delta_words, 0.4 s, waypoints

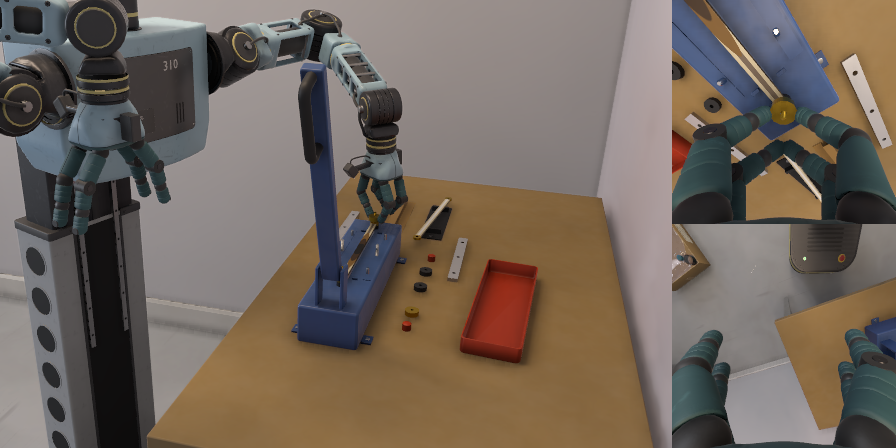R -269 336 855, 0 100 0, 57 0 82, 112, tips 19 -66 131, 19 66 131, -19 66 131, -19 -66 131. L 111 541 1379, 7 100 5, -61 0 79, 18, tips 18 17 130, 19 -18 130, -19 -5 127, -19 6 127. Base. Camera 640, 1 38 92, 100 -3 0

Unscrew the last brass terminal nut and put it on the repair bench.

R right 0 L left 17 away 6 ccw 57 close 15t501487495i500522491m500509495r500491495 B500500500
